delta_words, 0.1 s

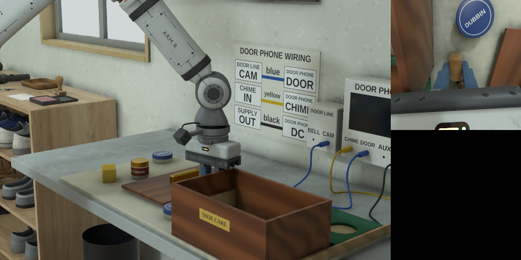R 35 436 1217, 0 100 0, -76 0 65, 21. Base. Camera 479, 0 24 97, 100 0 0

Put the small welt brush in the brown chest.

R up 12 close 21
